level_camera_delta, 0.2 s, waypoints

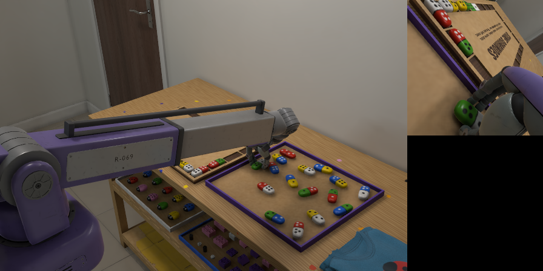R 134 861 1313, 8 99 9, -72 0 69, 29, tips 15 25 122, 24 70 123, 6 69 123, -8 31 78, -18 32 70. Base. Camera 883, -3 49 87, 100 6 0

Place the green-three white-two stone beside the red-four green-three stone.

R501500500500500500482t500504500i500495500m500495500r500500499l500500500
